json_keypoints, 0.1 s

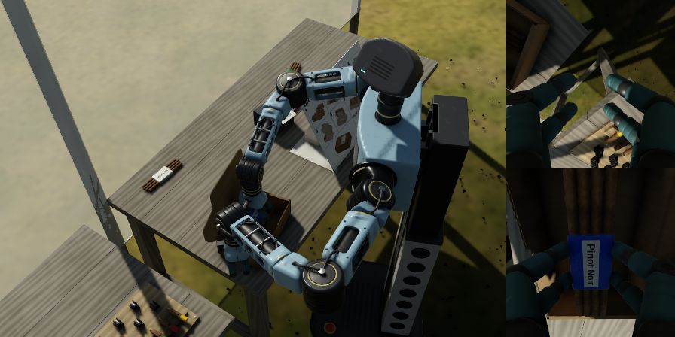R 417 84 94, 0 -1 -100, 98 -22 0, 38, tips 19 -27 130, 19 28 131, -19 28 131, -19 -27 131. L 404 329 190, 0 0 -100, -35 94 0, 30, tips 19 23 131, 19 -23 131, -19 -23 131, -19 23 131. Base. Camera 120 1089 1495, 18 -64 -75, -97 -22 -6
{"right": {"points": [417.2, 84.8, 214.2, 388.5, 90.5, 94.2, 445.4, 77.8, 94.2], "thumb": [18.6, -26.8, 130.5], "index": [18.6, 27.7, 130.8], "middle": [-18.6, 27.7, 130.8], "ring": [-18.6, -26.9, 130.6]}, "left": {"points": [403.7, 329.5, 309.7, 395.1, 352.7, 189.6, 412.7, 305.6, 189.8], "thumb": [18.6, 23.3, 130.7], "index": [18.6, -23.2, 131.3], "middle": [-18.6, -23.1, 131.3], "ring": [-18.6, 23.2, 131.2]}, "base": [0.0, 0.0, 0.000]}

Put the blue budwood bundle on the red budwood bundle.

{"right": {"points": [416.8, 84.0, 172.5, 395.4, 88.5, 52.5, 438.1, 78.9, 52.5], "thumb": [18.6, -14.9, 127.7], "index": [18.6, 6.9, 124.8], "middle": [-18.6, 7.8, 124.8], "ring": [-18.6, -9.1, 125.6]}, "left": {"points": [403.8, 329.6, 309.6, 395.3, 352.8, 189.5, 412.8, 305.8, 189.7], "thumb": [18.6, 23.8, 131.2], "index": [18.6, -22.7, 132.0], "middle": [-18.6, -23.7, 130.9], "ring": [-18.6, 22.7, 130.4]}}
